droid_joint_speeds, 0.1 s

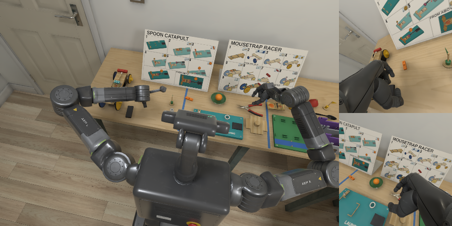R joints 74 67 -45 107 83 -73 44, 517 -279 208, 0 41 -91, 100 0 0, 19, tips 15 23 124, 15 71 126, 6 43 74, -10 41 66, -22 40 59. L joints 119 56 -118 124 58 -80 100, 478 268 92, 0 0 -100, -88 -47 0, 20, tips 17 -23 107, 17 -71 108, 7 -43 74, -10 -40 66, -22 -39 60. Torso joints 216. Base. Camera -185 18 1023, 55 9 -83, 19 -98 2

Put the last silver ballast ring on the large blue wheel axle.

[0.00, 0.01, 0.00, 0.01, 0.00, 0.00, 0.00, 0.80, 0.000, 0.000, 0.000, 0.000, 0.000, 0.000, 0.000, 0.000, 0.000, 0.000, 0.000, 0.000, 0.000, 0.000, 0.000, -0.24, -0.68, 0.17, -0.25, 0.26, -0.56, 0.99, 0.80, 0.000, 0.000, 0.000, 0.000, 0.000, 0.000, 0.000, 0.000, 0.000, 0.000, 0.000, 0.000, 0.000, 0.000, 0.000, 0.000, 0.000, 0.000, 0.00]
